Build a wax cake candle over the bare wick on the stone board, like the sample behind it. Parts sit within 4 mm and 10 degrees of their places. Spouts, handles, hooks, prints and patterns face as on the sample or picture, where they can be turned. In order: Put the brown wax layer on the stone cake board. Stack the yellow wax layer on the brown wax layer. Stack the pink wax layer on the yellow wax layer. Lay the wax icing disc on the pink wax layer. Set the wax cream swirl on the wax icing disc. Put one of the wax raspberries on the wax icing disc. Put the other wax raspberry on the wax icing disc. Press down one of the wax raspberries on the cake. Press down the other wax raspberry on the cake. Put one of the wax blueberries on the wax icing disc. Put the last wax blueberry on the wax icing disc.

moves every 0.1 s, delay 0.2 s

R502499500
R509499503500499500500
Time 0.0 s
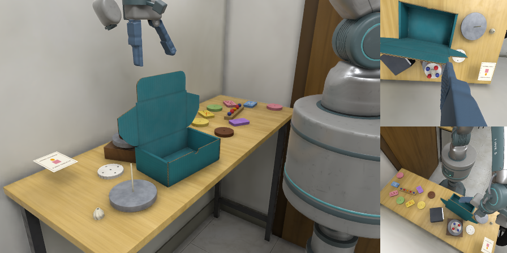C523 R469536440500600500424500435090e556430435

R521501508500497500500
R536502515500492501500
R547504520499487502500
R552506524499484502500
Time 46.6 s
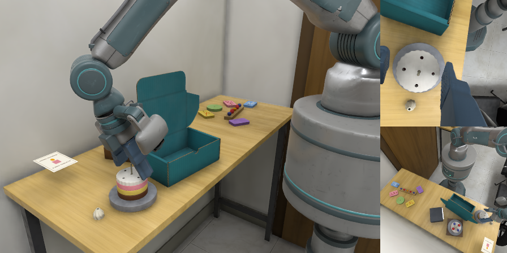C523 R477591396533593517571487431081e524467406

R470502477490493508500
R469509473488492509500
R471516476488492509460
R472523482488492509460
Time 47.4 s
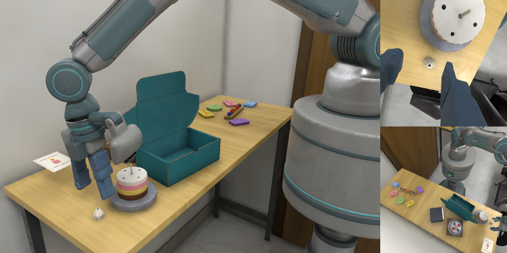C523 R456600382514599496585486449038e519478406

R502501500499500501500
hold
R501499500
R501502500
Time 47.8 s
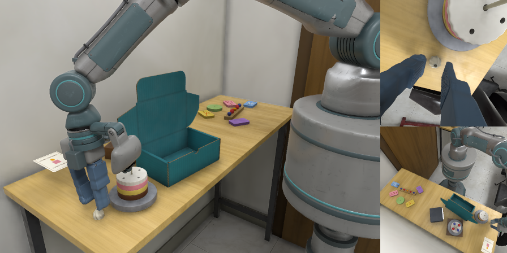C523 R455603381512599493586486452031e518479407

R502508500
R503513500
R502513500
R501510500
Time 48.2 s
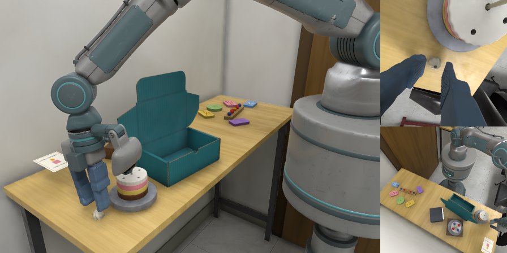C523 R455606381512599493586486452031e518481406

R501507500
R501504500
hold
hold
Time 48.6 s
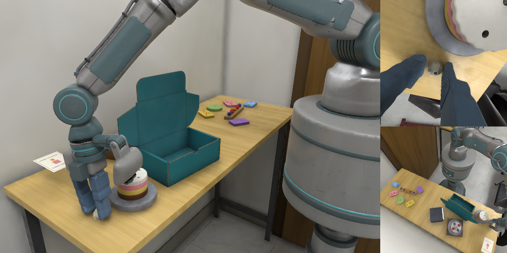C523 R455611381512599493586486452031e517483406

R501498500500500500488
hold
hold
hold
R502498500
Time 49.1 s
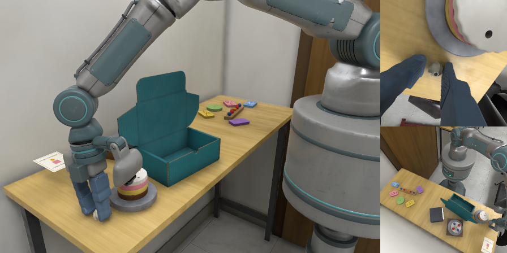C523 R455611381512599493586486452022e517484406

R502494500
R501488500500500500494
R501482500
R502480500
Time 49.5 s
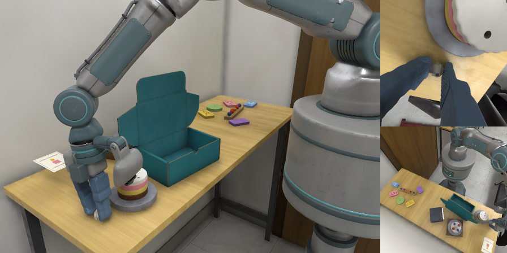C523 R455610381512599493586486452022e517482406

R502486500
hold
hold
hold
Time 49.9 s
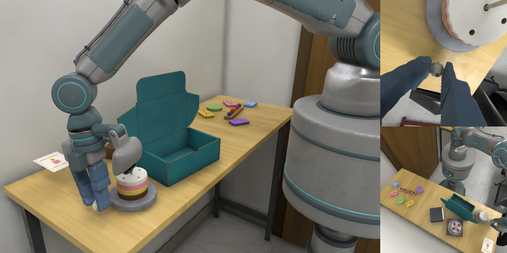C523 R455604381512599493586486452022e518479407

R502488500
R503475501
R504463505
R507460510
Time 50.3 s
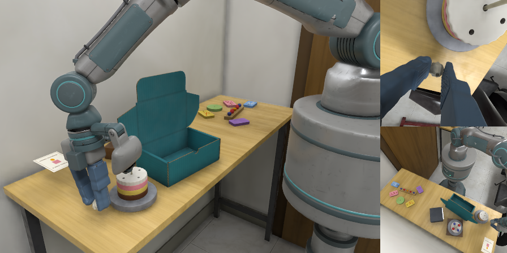C523 R455601381512599493586486452022e520476407

R514464520499500499500
R521473528
R527482533500501498500
R529488531
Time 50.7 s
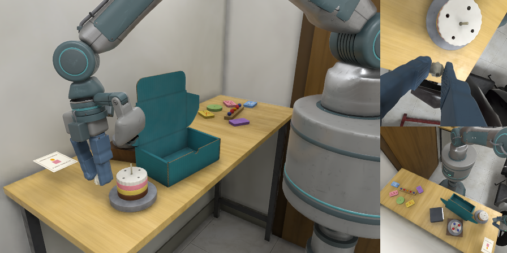C523 R459587387512599492586485452022e525463412

R526495522500500499500
R520500512
R512502505
hold
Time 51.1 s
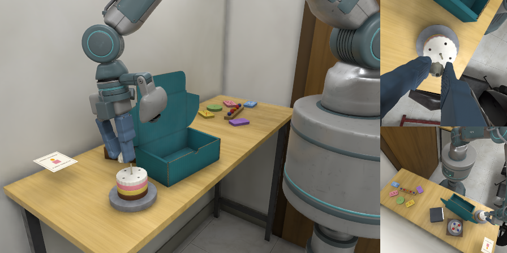C523 R469583398514599491586484451022e530454417

R502499500500500499500
hold
hold
R501500500
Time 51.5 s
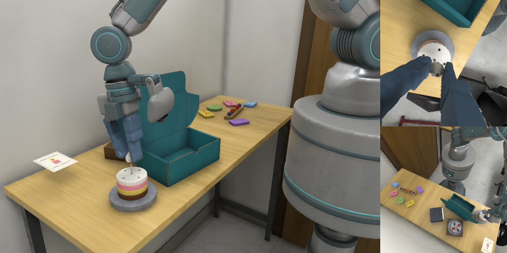C523 R471584399515599492586483451022e530455418

R502503500
R502506500
R502508500
R501513500
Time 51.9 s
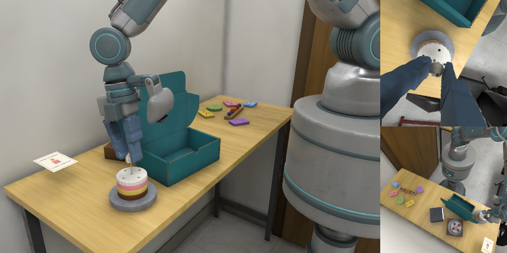C523 R471585399515599491586483451022e530455417

R501518500
R501516500
R501508500
hold
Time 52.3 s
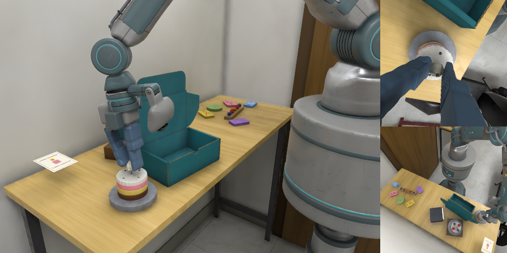C523 R471592399515599492586483451022e527459417

R502499500
hold
hold
R501498500500500500510
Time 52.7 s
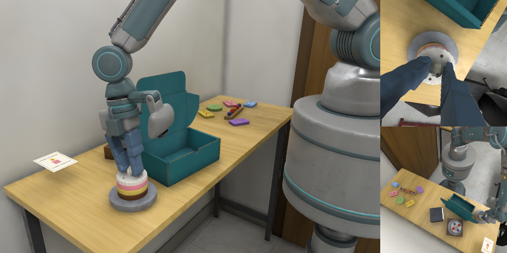C523 R471593399515599491586483451022e527460417

R501498500500500500504
hold
hold
hold
R502496500
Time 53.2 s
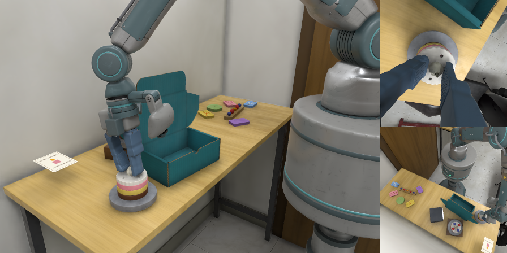C523 R471593399515599491586483451026e526460417

R503491499
R503486499
R503483501
R509482506
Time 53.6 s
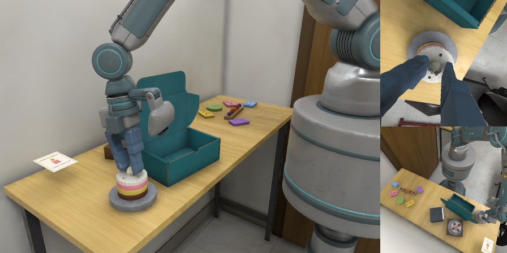C523 R471590399515599491586483451026e528458417

R518483513
R530483523
R539483531501500500497
R544483535
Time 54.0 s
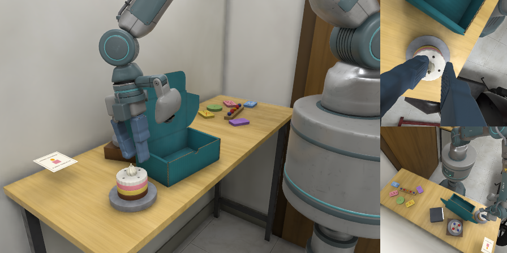C523 R478584404515599491586483451026e534450420

R545485534500499500500
R545486535
R545487535
R545487536501499500500
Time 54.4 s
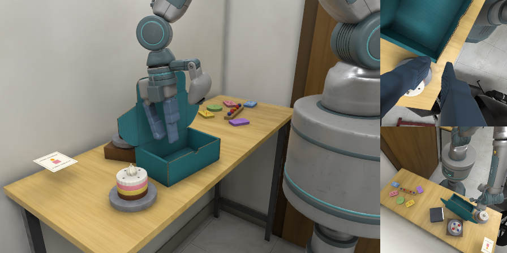C523 R496577419514599491586484452023e545438428

R545488536
R544489538
R543491540
R541493541
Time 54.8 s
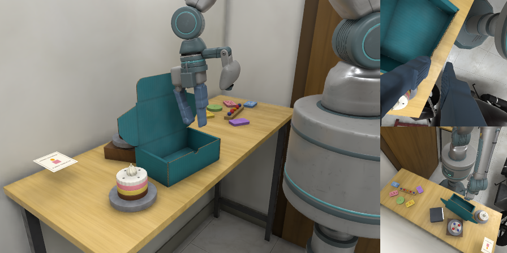C523 R514573434513599492587484453023e558429436

R540494542
R538496544501499499500
R536499546
R533502548
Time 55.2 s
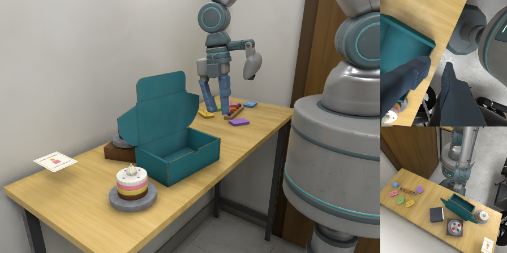C523 R530571451513599491587484453023e568425444

R531505550
R527507551501499500500
R523509552
R519511554
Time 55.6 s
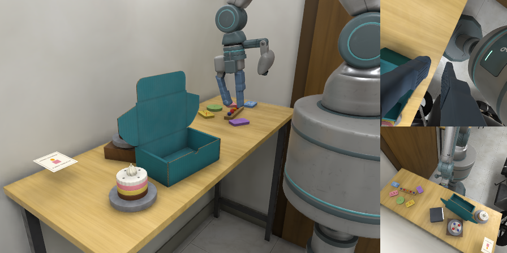C523 R542573472513599491587484454023e573425454

R515512555
R512514556
R509515556502499500500
R507516556
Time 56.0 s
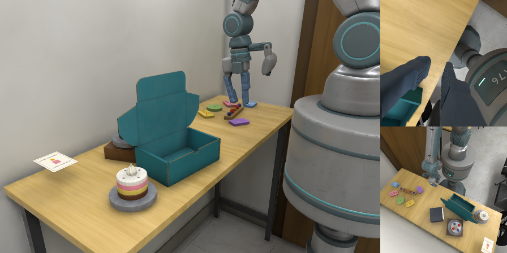C523 R549578494513599491587484454023e572430468

R504516556
R502517556
R500518556
R499519556
